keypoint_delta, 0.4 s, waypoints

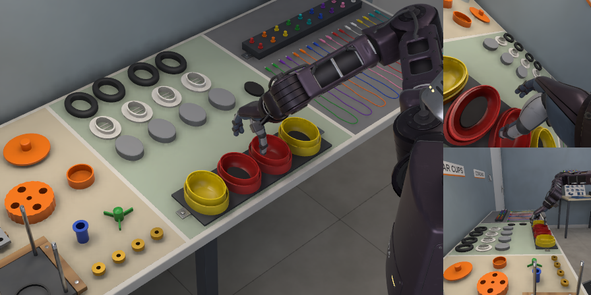R 53 988 1114, 0 100 0, -61 0 79, 68, tips 13 -1 104, 20 79 106, 5 79 106, -9 34 55, -18 33 50. Base. Camera 1061, -1 67 74, 100 1 0

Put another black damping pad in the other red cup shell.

R578508640497499502505500497t500500500i500500500m500500500l500500500 B500500500
